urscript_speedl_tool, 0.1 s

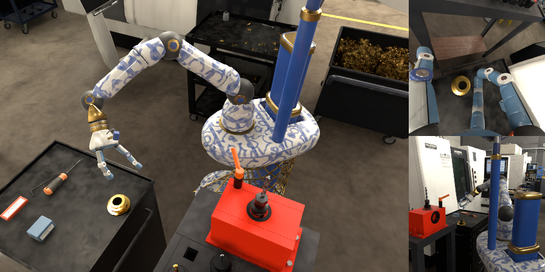R -306 793 579, 26 66 -71, -93 -4 -37, 59, tips 0 -93 143, 7 5 146, -7 8 148. Camera 1824, 0 72 69, 100 0 0

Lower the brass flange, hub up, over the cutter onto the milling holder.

speedl(in_tool([-0.198, 0.095, 0.055, -0.14, 0.01, 0.14]), a=5)
rq_move(151)
set_thumb([0.000, 0.000, 0.000])
set_index([0.000, 0.000, 0.000])
set_middle([0.000, 0.000, 0.000])
